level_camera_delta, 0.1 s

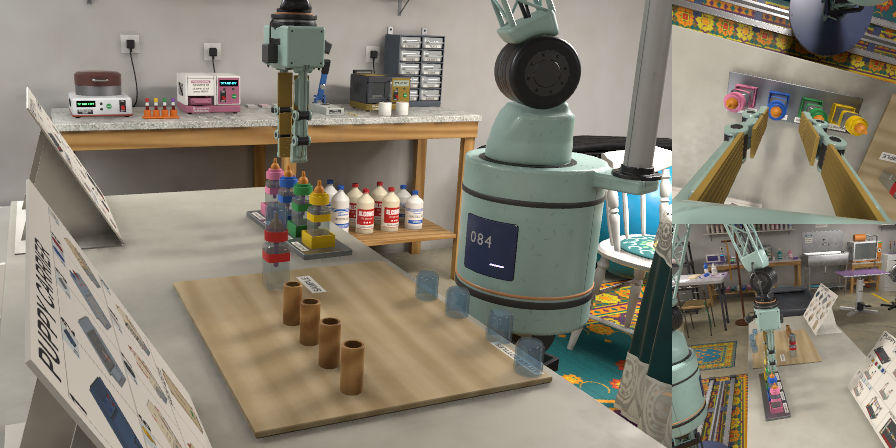R -83 241 1465, 0 100 0, 47 0 -88, 50. Base. Camera 418, 1 26 96, 100 -3 0

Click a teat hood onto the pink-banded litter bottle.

R524487460500482499500 B500500500
